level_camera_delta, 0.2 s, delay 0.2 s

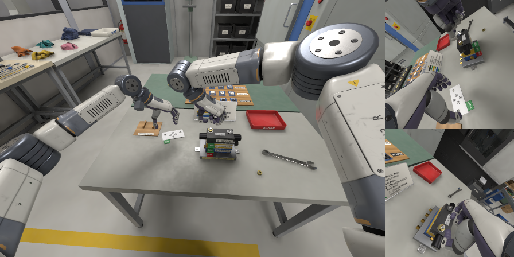R 73 372 429, 0 100 0, 100 0 -3, 14, tips 17 26 107, 17 67 108, 7 44 74, -10 40 66, -21 39 60. L -119 422 484, 0 100 0, -93 0 -37, 70, tips 15 -4 125, 21 -90 126, 4 -90 125, -12 -90 122, -27 -91 109. Base. Head -2 43. Camera 532, 0 68 73, 100 0 0

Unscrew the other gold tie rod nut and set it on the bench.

R500514500501497500500t500500500i500500500r500500500l500500500 L500500500t500500500i500500500m500500500r500500500l500499500 B500500500
